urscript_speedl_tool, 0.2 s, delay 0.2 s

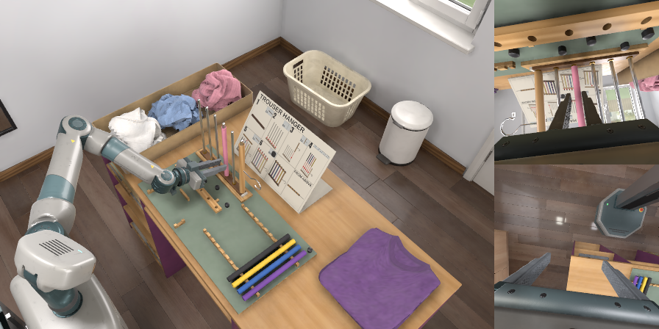R 119 1130 154, 0 100 0, -62 0 79, 128. L -104 1317 1061, 74 35 57, -61 1 79, 26. Base. Camera 1442, 0 78 63, 100 0 0

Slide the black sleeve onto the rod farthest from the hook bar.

speedl(in_tool([0.000, 0.000, 0.000, 0.00, 0.00, 0.00]), a=5) # right
rq_move(0) # right
speedl(in_tool([0.049, -0.166, -0.036, 0.00, 0.70, -0.01]), a=5) # left
rq_move(203) # left
set_base([0.000, 0.000, 0.00])
